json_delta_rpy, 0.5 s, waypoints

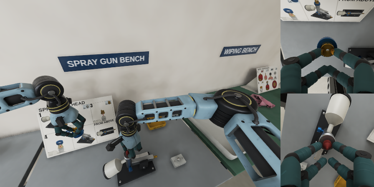R 373 22 189, 1 0 -100, 79 61 0, 19, tips 18 -17 130, 19 18 130, -19 9 130, -19 -8 131. L 428 267 260, 0 0 -100, 25 -97 0, 18, tips 19 18 130, 19 -17 130, -19 -4 125, -19 5 125. Base. Camera 143 -4 633, 84 -6 -54, -7 -100 0

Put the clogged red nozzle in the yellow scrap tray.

{"right": {"position": {"x": -20.3, "y": -2.0, "z": -2.1}, "rotation": {"roll": 0.7, "pitch": 0.4, "yaw": -65.8}, "grip": 0.21, "thumb": {"thumb_x": 0.0, "thumb_y": -2.3, "thumb_z": 0.6}, "index": {"index_x": 0.0, "index_y": 2.0, "index_z": 0.1}, "middle": {"middle_x": 0.0, "middle_y": 11.1, "middle_z": 1.2}, "ring": {"ring_x": 0.0, "ring_y": -11.7, "ring_z": 0.2}}, "left": {"position": {"x": 0.0, "y": -0.2, "z": 0.4}, "rotation": {"roll": 0.1, "pitch": 0.0, "yaw": 0.0}, "grip": 0.03, "thumb": {"thumb_x": 0.0, "thumb_y": -32.6, "thumb_z": -18.7}, "index": {"index_x": 0.0, "index_y": 44.2, "index_z": -33.2}, "middle": {"middle_x": 0.0, "middle_y": 29.6, "middle_z": -23.2}, "ring": {"ring_x": 0.0, "ring_y": -30.0, "ring_z": -24.1}}, "base": {"forward": -0.1, "left": 0.0, "turn_left": 0.0}}
